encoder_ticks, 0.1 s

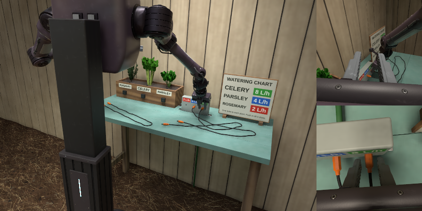R joints 77 -12 125 60 30 -14 48, 642 -369 883, 47 -9 -88, -18 -98 0, 28. L joints 25 49 -32 117 -32 12 -135, 504 9 1249, 34 -94 -8, -93 -33 -18, 28. Torso joints 894. Base. Camera -758 -484 1394, 90 27 -35, 30 -95 3
2921,1910,3467,2728,2389,1894,2594,28,2337,2602,1682,3377,1688,2183,516,28,894,0,0,2048

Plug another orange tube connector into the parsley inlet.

2960,1864,3459,2837,2414,1849,2570,28,2290,2615,1690,3414,1721,2108,542,28,894,0,0,2048
